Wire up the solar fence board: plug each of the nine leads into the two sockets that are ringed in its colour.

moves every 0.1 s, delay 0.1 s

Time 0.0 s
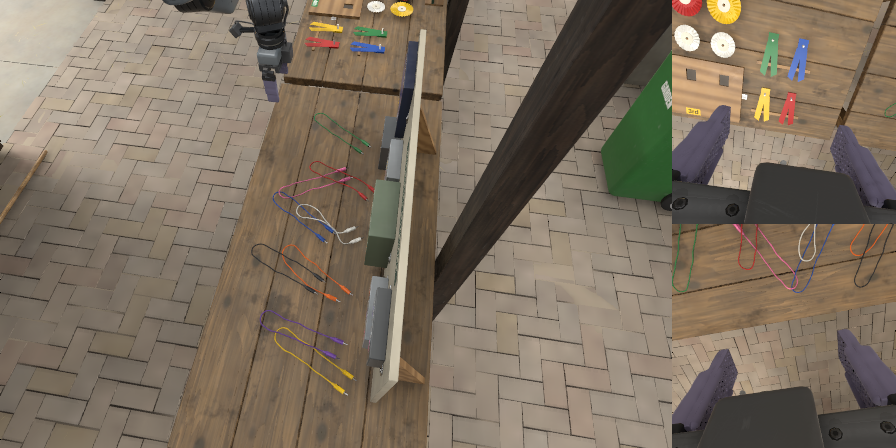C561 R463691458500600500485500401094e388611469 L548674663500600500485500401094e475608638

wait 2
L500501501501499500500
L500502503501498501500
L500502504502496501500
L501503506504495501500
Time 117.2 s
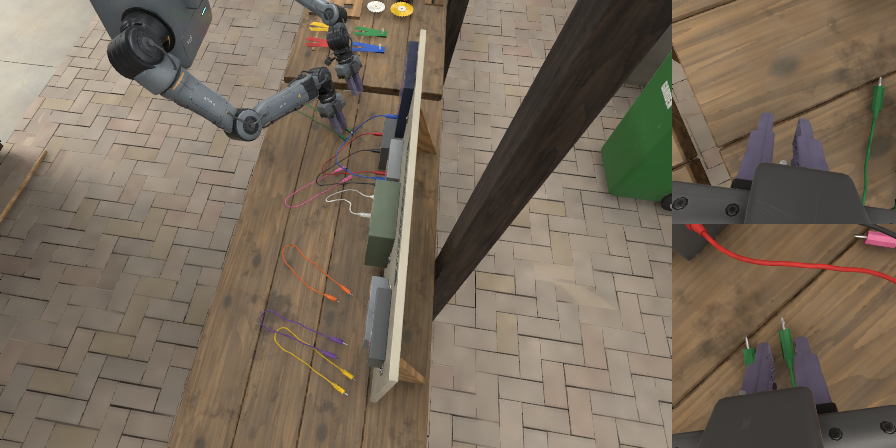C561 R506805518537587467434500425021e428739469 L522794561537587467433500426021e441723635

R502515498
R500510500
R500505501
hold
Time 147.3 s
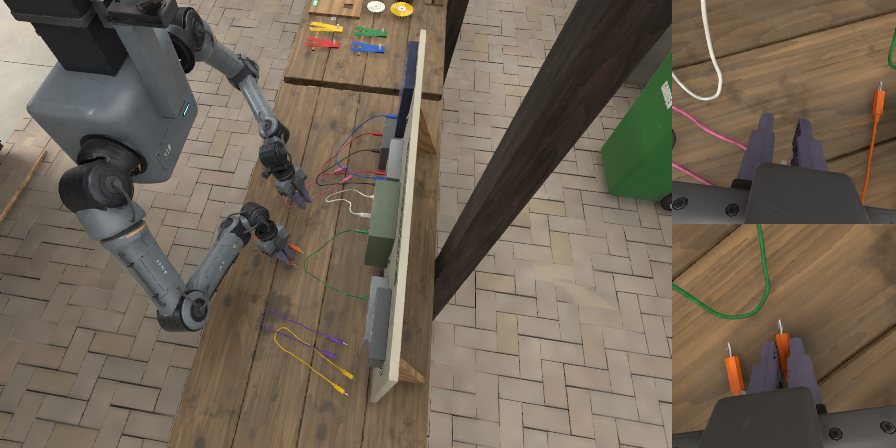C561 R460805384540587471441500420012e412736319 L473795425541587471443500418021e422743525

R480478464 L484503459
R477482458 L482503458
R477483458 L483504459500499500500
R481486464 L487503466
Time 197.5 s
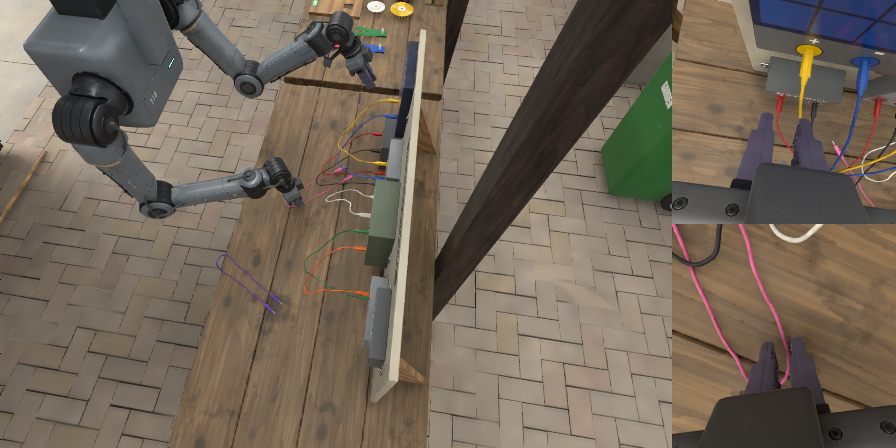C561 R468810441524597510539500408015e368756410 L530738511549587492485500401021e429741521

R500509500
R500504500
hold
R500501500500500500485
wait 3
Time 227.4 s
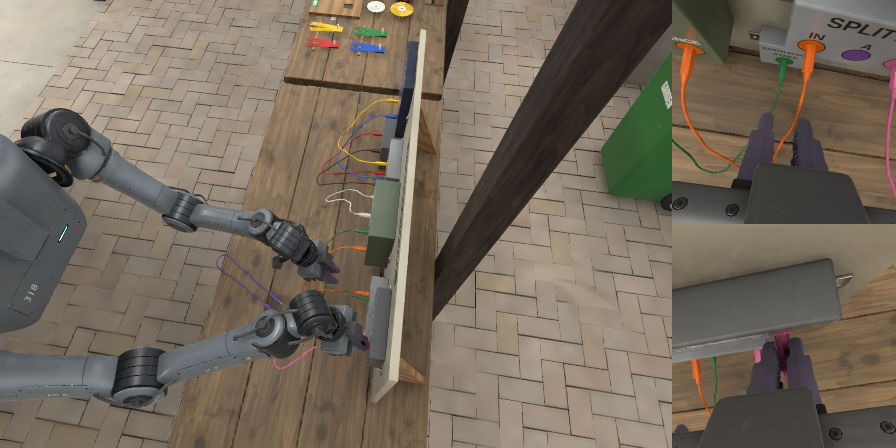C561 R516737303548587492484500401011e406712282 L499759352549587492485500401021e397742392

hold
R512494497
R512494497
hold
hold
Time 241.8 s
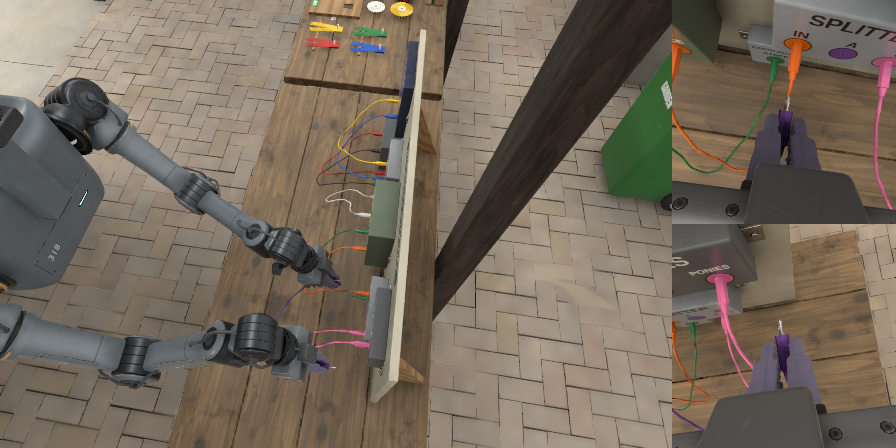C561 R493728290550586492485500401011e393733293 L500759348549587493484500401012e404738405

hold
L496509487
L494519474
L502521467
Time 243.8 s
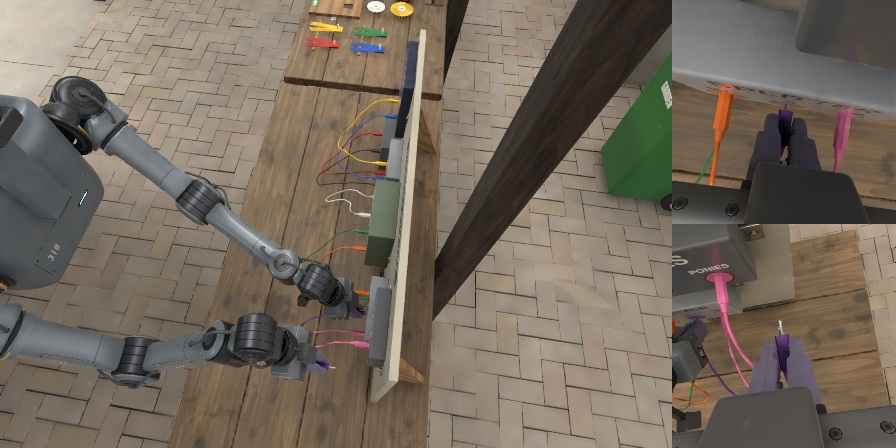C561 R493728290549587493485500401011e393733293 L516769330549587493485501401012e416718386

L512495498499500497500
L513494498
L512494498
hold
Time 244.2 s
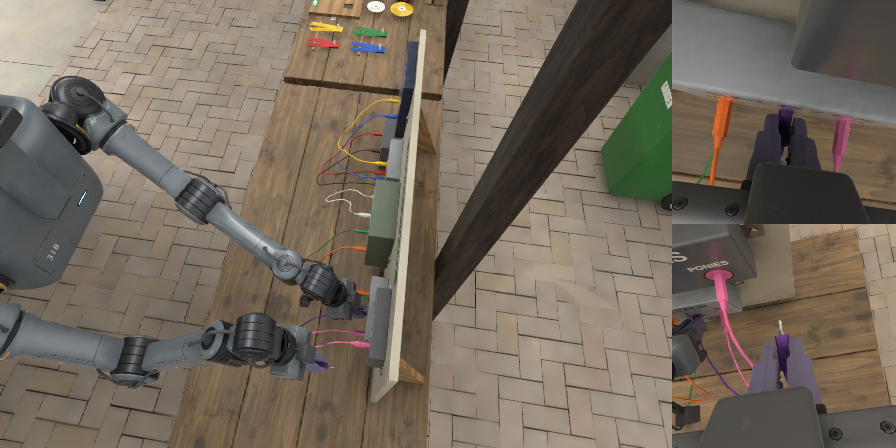C561 R492728290549587493485500401011e393733293 L517769330548587493485501401012e417715385

L513494498
hold
hold
L507497499499500497500
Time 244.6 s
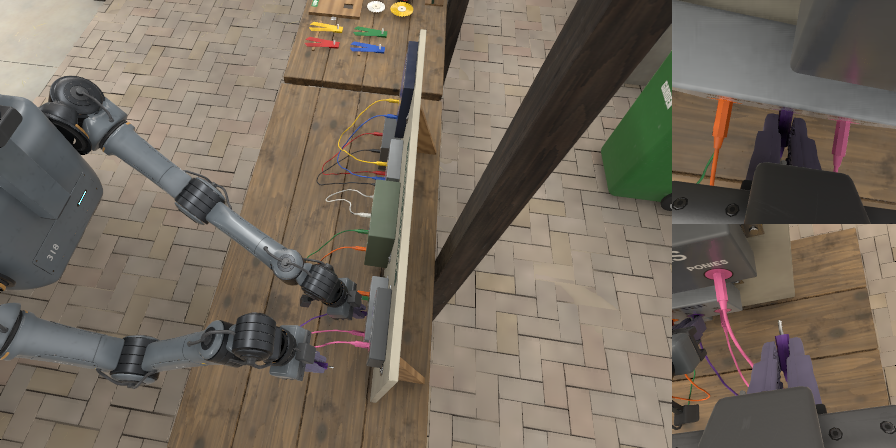C561 R492728290549587493485500401011e393734293 L517769330548588493485501401012e417715384

L502499499499500498500
L500500500
L499501500
L498501500
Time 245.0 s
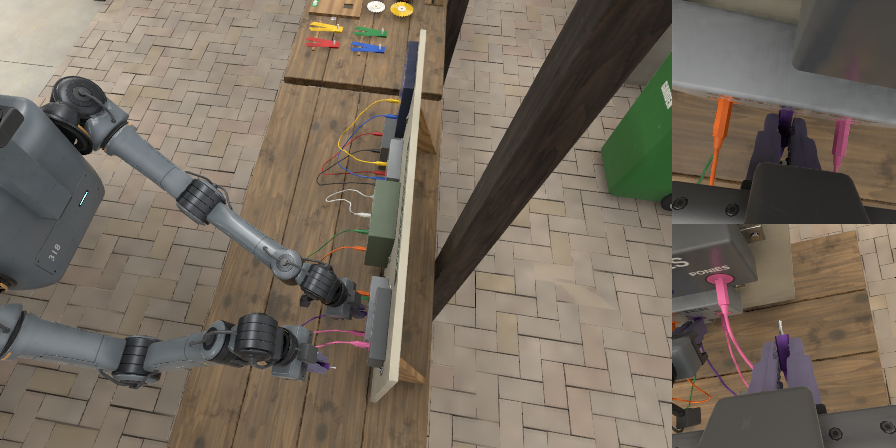C561 R493728290550587492485500401011e393733293 L517769330549587492485500401012e416718386

hold
hold
L499500500500500501510
L500500500500500501509
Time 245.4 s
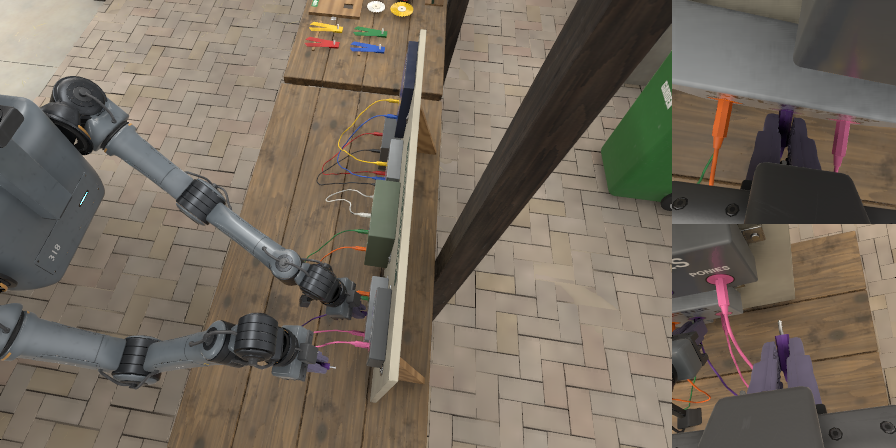C561 R493728290550586492485500401011e393733293 L517769330549587492485500401012e416718386

R500500500
R500501502 L499499500
R500504515 L492490503
R500508529 L485481510
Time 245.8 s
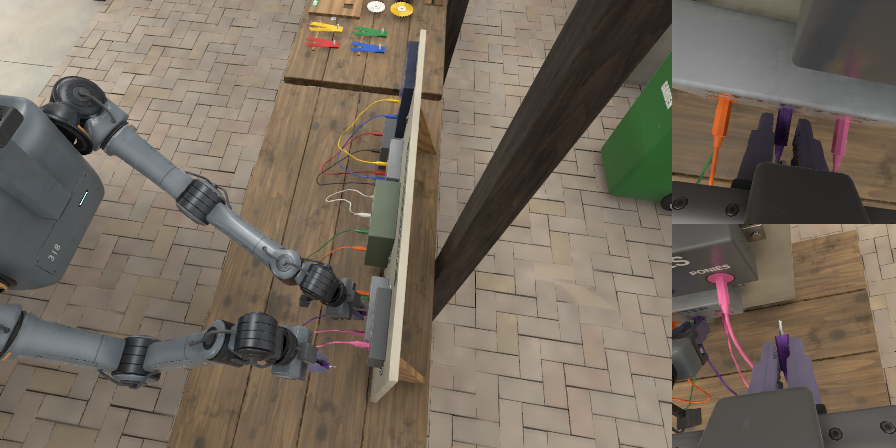C561 R493729294550586492485500401011e392734293 L515766331549587492485500401021e415720387

R500511540 L483484526
R502512544 L486490542
R510511542 L489493550
R519510537 L490494551
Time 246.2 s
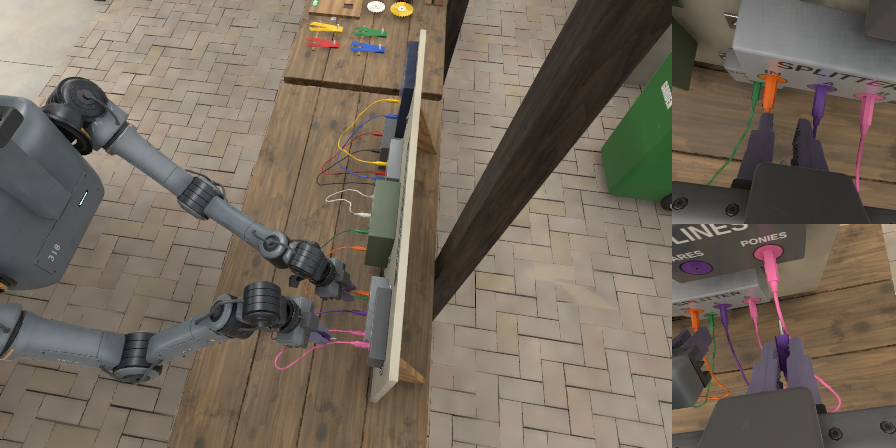C561 R496734312549587492484500401011e393733296 L509761349549587492485500401021e409733400

R526508531500500500500 L490495550
R529507526 L490495549
R528506519 L492496542
R525504511 L494497532
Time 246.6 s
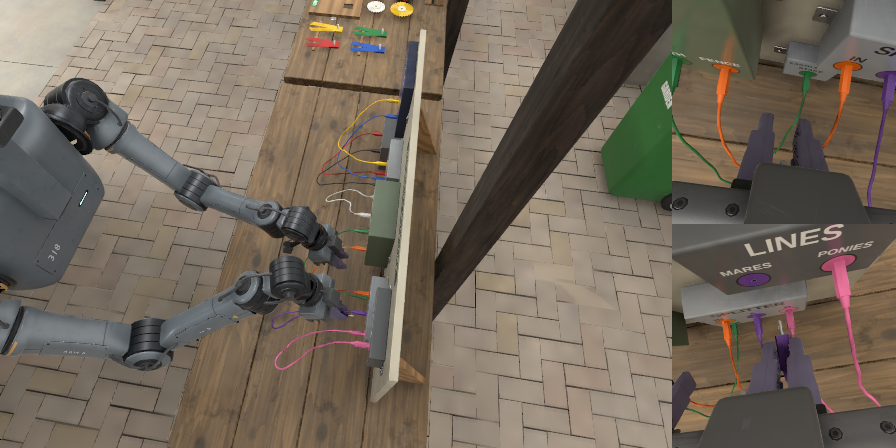C561 R507737322549587492484500401011e401725302 L505759367549587492485500401021e401741410

R520501504 L497499517
R515499500 L499500505
R511499498
R508499498
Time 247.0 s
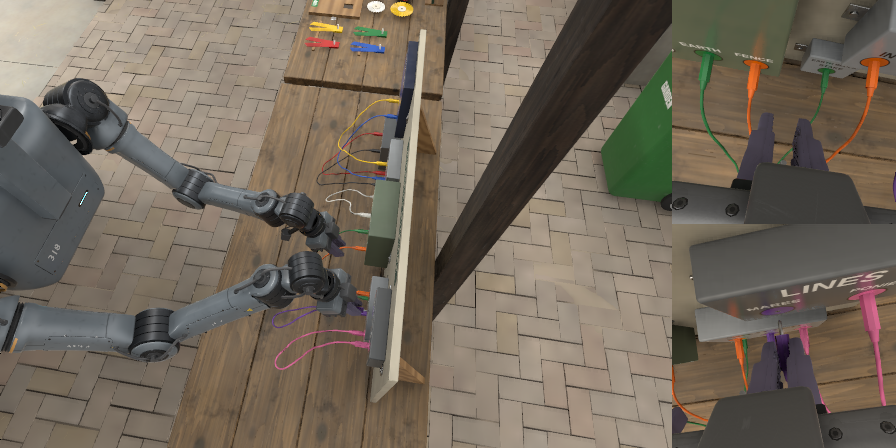C561 R514737323549587492484500401011e405720304 L504759372549587492485500401021e400742411

R508500498
R507499499
R504499498
hold
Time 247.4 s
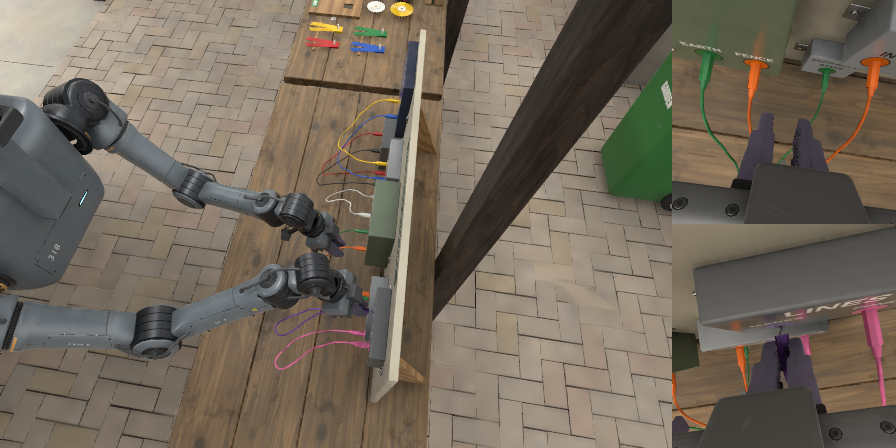C561 R516737323549587492485500401011e406717305 L504759372549587492485500401021e400742411

R502500499
hold
hold
hold
R505498498500500499500
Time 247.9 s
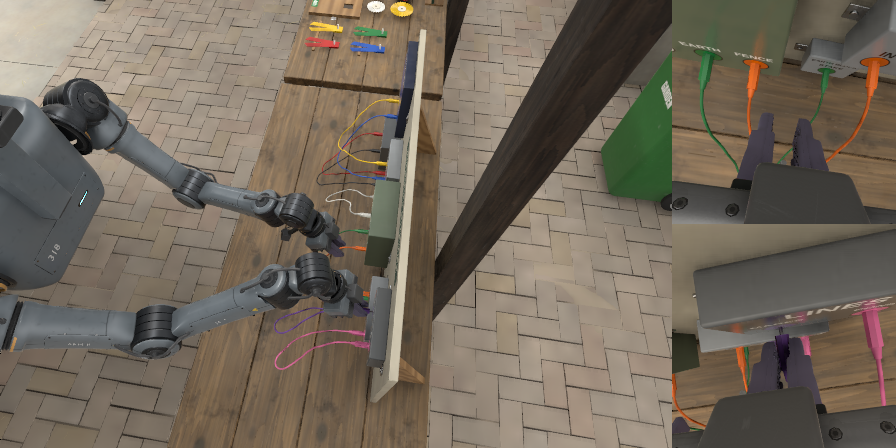C561 R517737323549587492485500401011e406717305 L504759372549587492485500401021e400742411

R510497497500500498500
R511496497
R512495497499500497500 L502499499500500499500
R512494497
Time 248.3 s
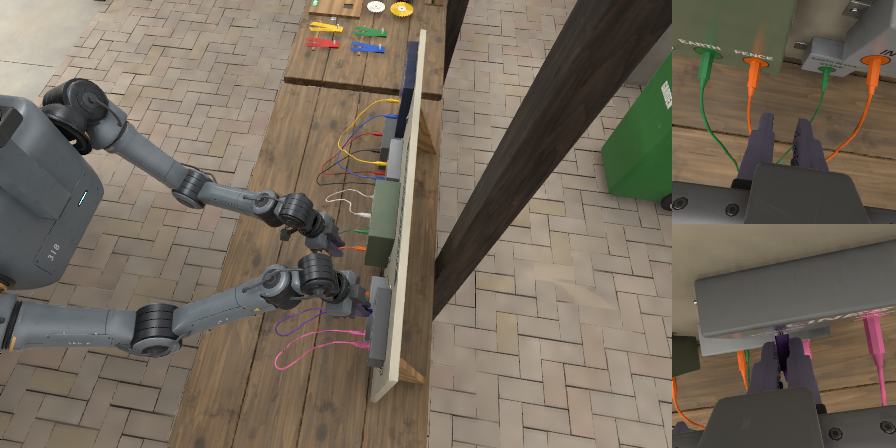C561 R519737322549587493485500401011e408715305 L503759372549587492485500401021e400742412

R512494497 L502499500
hold
R512494497
hold
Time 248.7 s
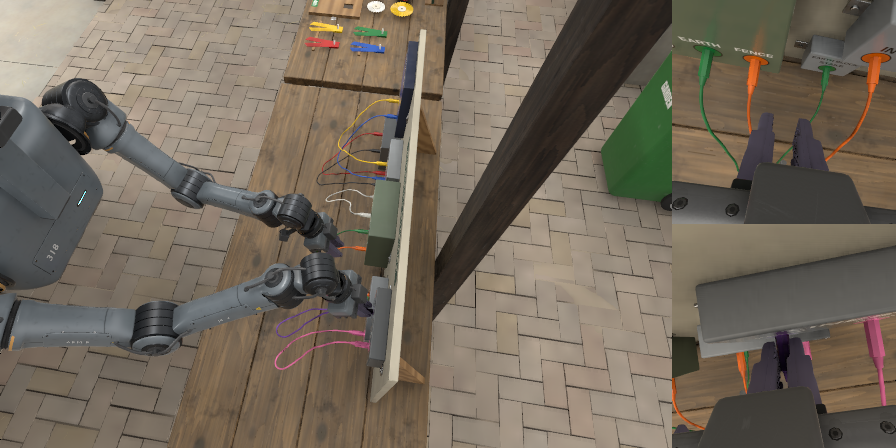C561 R519737322548587492485499401012e409713306 L503759372549587492485500401021e399742412

R512494497
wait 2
R506497498500500497500
R501500499500500498510
R500501499
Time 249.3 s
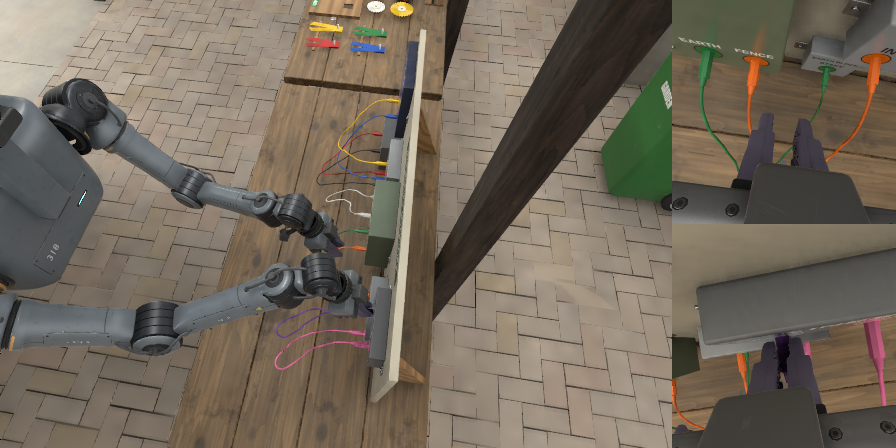C561 R519737322549587492485500401011e408715305 L504759372550587492485500401021e400742412

hold
hold
hold
hold
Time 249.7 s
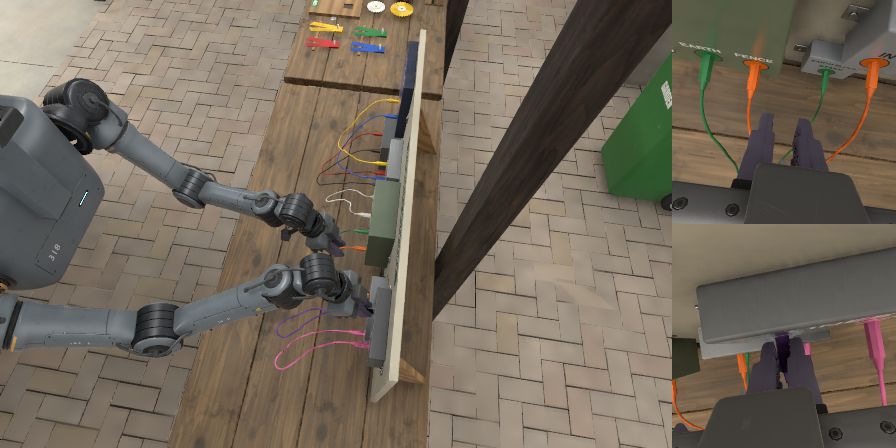C561 R519737322549587492485500401022e408715305 L504759372550587492485500401021e400742412

hold
hold
R499500500
R495501501
R491502502
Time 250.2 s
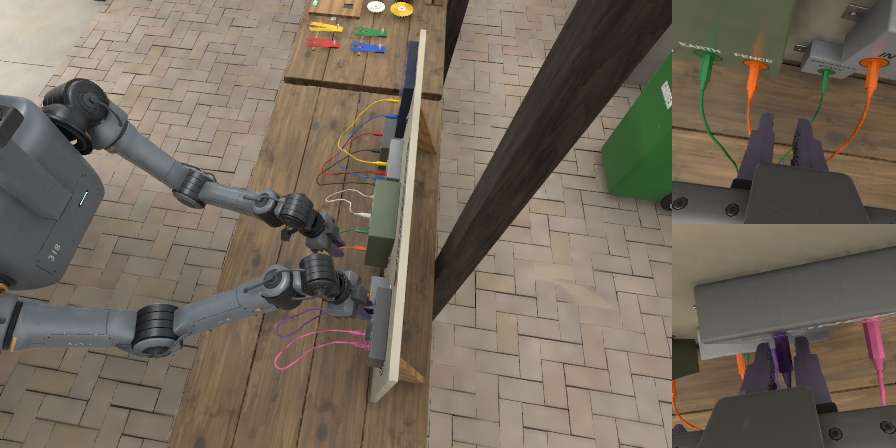C561 R519737322550586492485500401021e407717305 L504759372550586492485500401021e399742412

R489503502
R489503502
R489503502
R489502502
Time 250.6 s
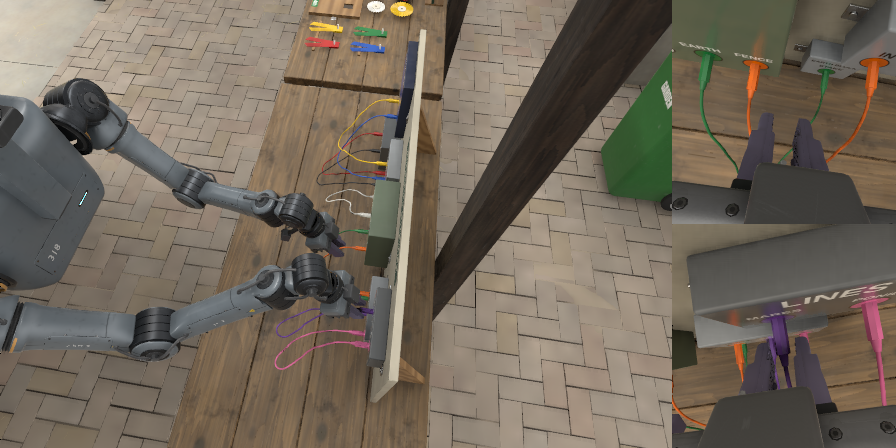C561 R514739323550586492485500401021e404721304 L504759372550587492485500401021e399742412

R489503501
R490503501
R494502501
hold
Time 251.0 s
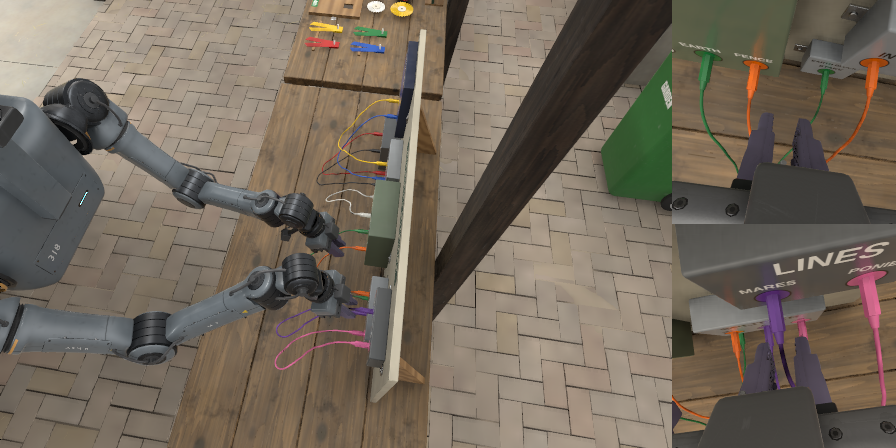C561 R509740324550586492485500401021e401725303 L504759372550587492485500401021e399742412

hold
R500500500500500501487
L500500500
hold
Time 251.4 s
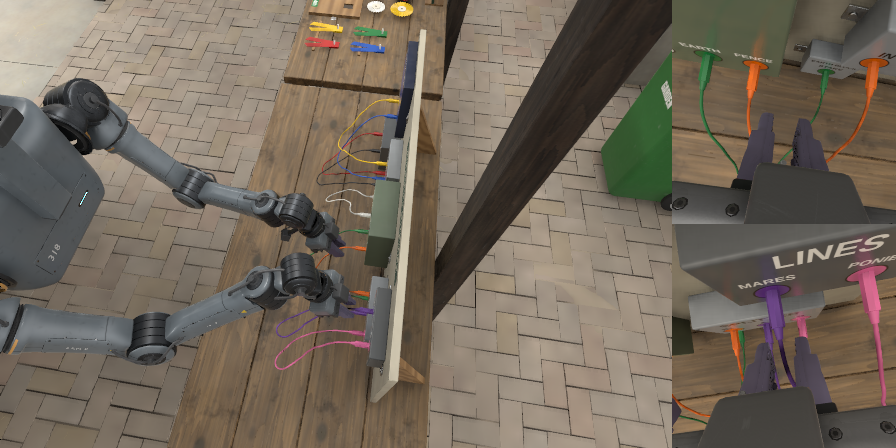C561 R509740324549587492485500401021e401724303 L504759372550587492485500401021e400742412

hold
hold
hold
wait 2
R503500500
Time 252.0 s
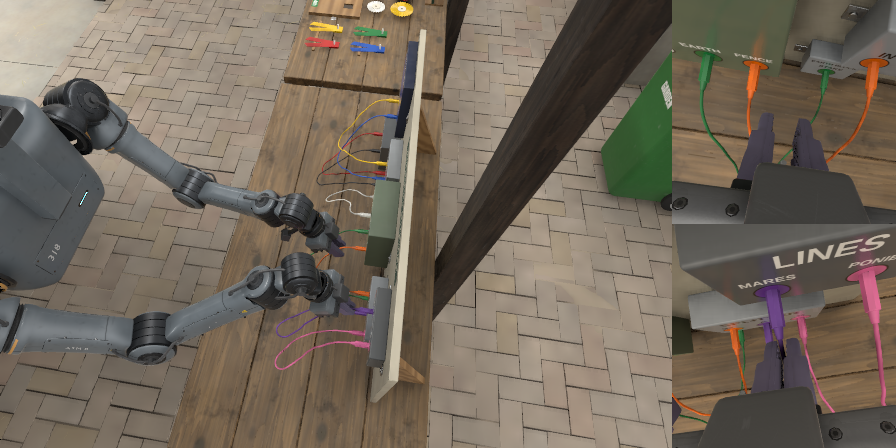C561 R509740324549587492485500401007e401724303 L504759372550587492485500401021e400742412

R505500499
R508498498500500499500
R509498498500501498500
R509497498
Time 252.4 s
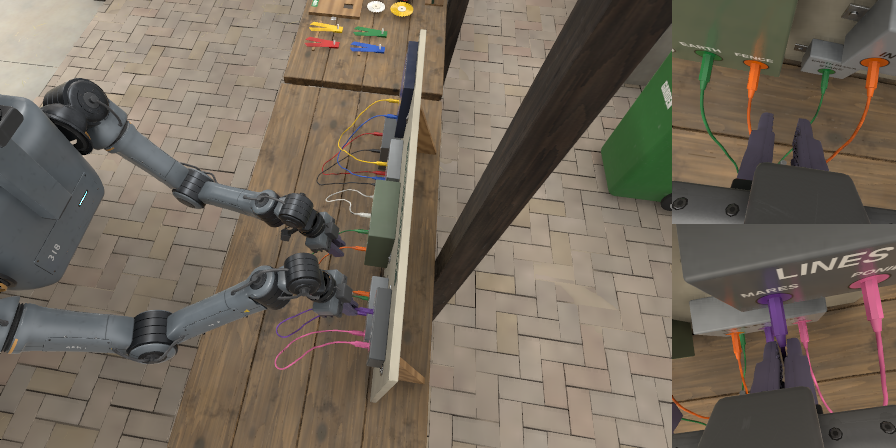C561 R512740324550586492484500401009e403723303 L504759372550587492485500401021e400742412

R509496498500500498500
R510495497
R512495497
hold
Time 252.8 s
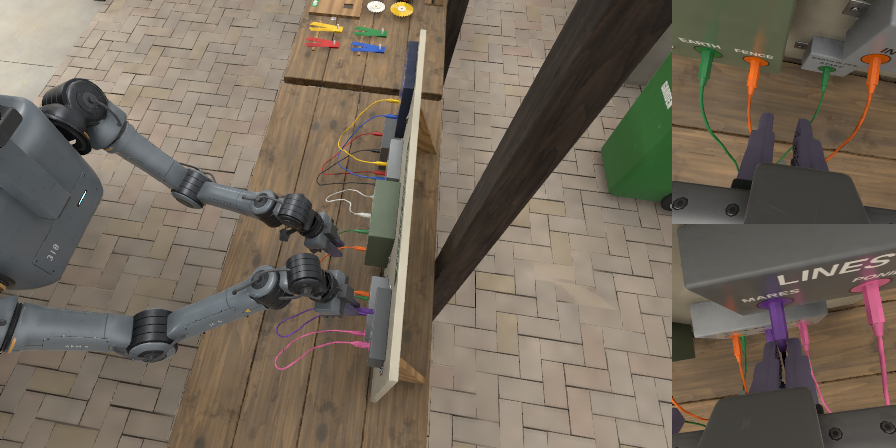C561 R512740324549587492484500401009e404721304 L503759372549587492485500401021e399742412

R512494497
hold
hold
R509496498
R505498498500500498500
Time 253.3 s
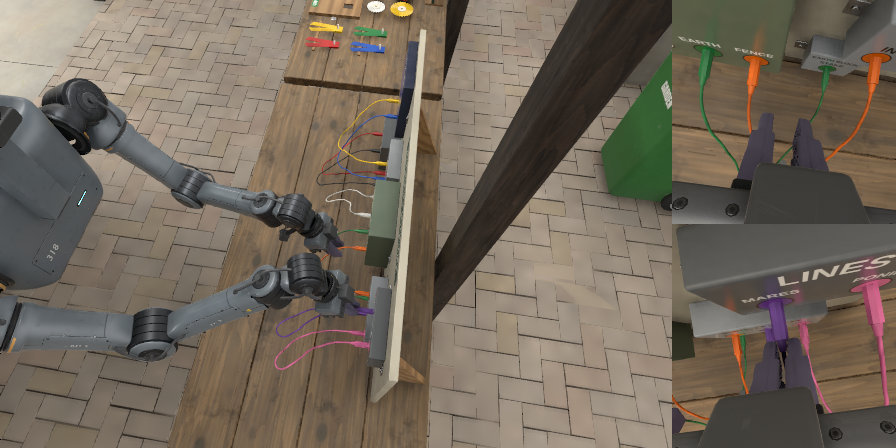C561 R512740324549587492484500401009e404721304 L503759372549587492485500401021e400742412

R502499499
R500500499
R500500499
hold
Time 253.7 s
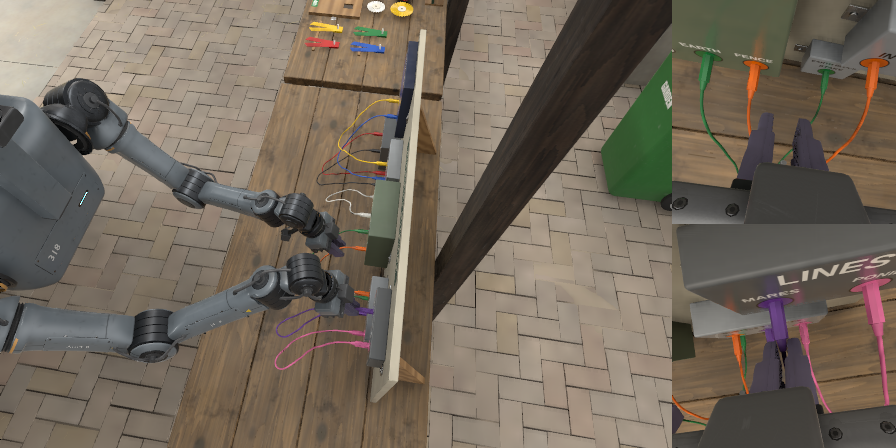C561 R512740324549587492485500401008e403723304 L504759372550587492485500401021e400742412

hold
hold
R500500499500500500513 L484500505
L468500511
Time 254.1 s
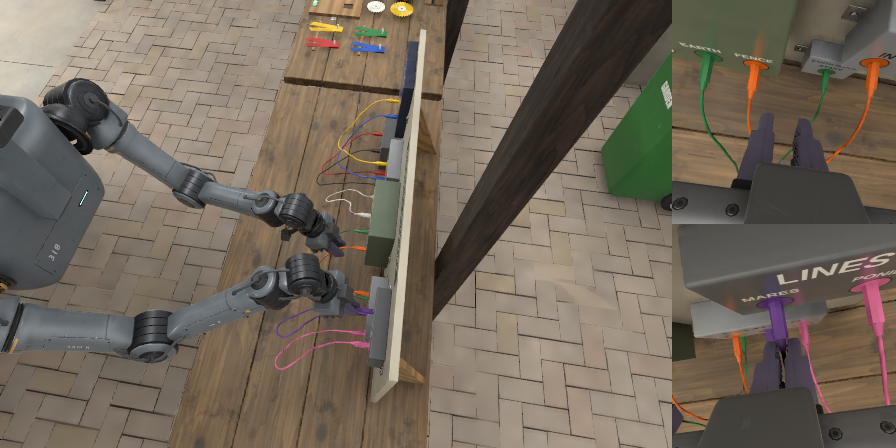C561 R512740324550587493485500401008e403723304 L499759373550586492485500401021e398744413

L458501516
R498498500 L456500517
R492490501 L460501514
R483483502 L470501511
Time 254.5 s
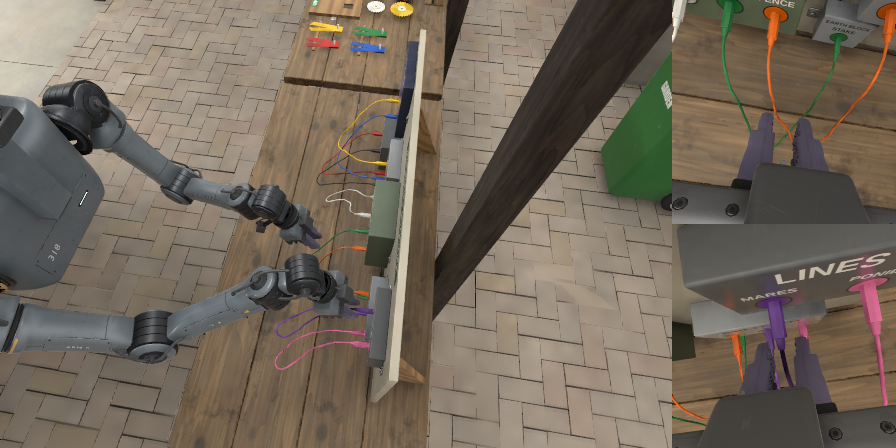C561 R510738324550586492485500401021e402723303 L483759379550586492485500401021e384751421

R471482502499500498500 L484500506
R461485502499500495500
R455490501499500494500
R454491501499500494500
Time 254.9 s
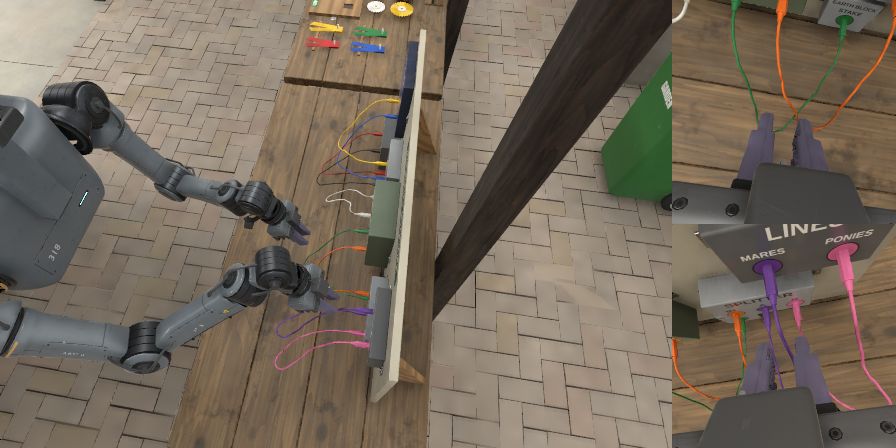C561 R494731324555583491485500401021e394733297 L479759380550586492485500401021e380752423

R454491501499500494500
R455492501499500495500e477516477
R462493501499500496500e481511481
R472495501499500496500e487506484
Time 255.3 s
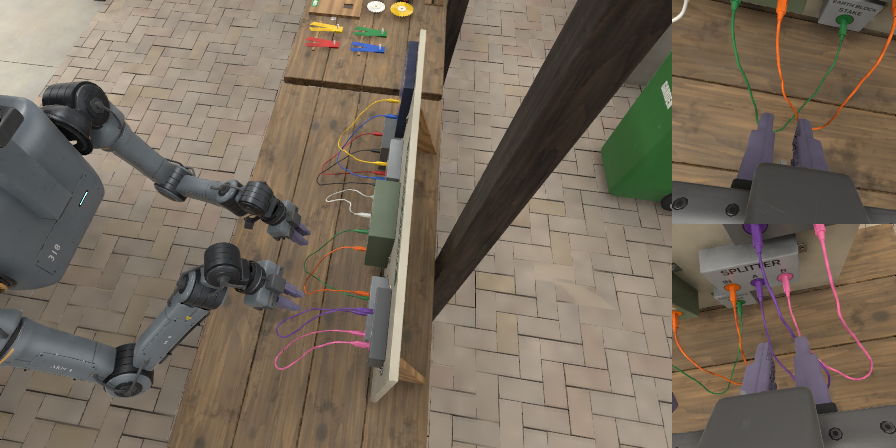C561 R475727325562578490485500401021e384740287 L479759380549587492485500401021e381752423

R485497500
hold
hold
hold
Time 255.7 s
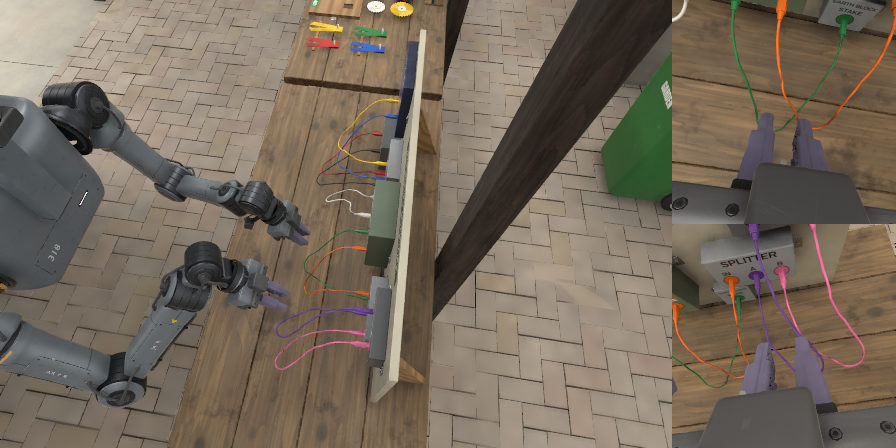C561 R471726325564576490485500401021e382741284 L479759380550587492485500401021e381752423

hold
hold
hold
hold
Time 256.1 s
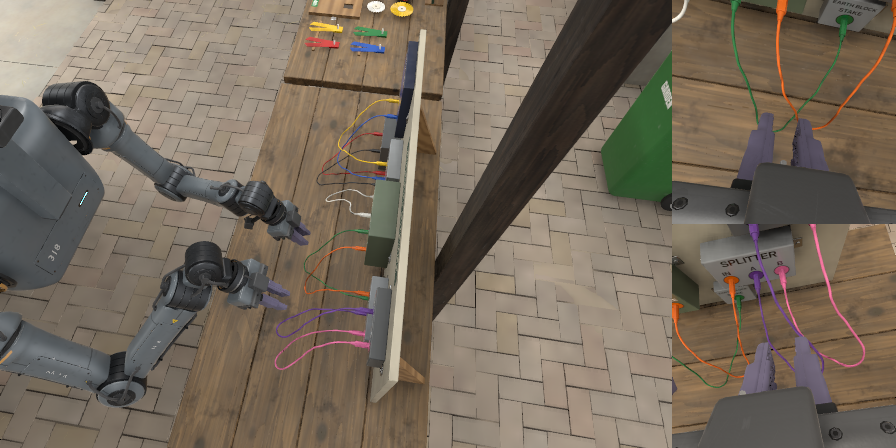C561 R471727325564577490485500401021e382741284 L479759380550586492485500401021e381752423

hold
hold
hold
hold
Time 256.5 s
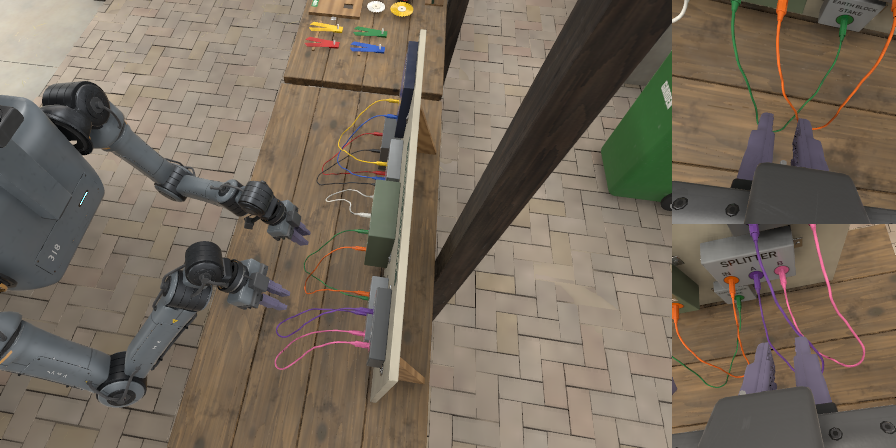C561 R471727325564577490485500401021e382741284 L479759380550586492485500401021e381752423

done
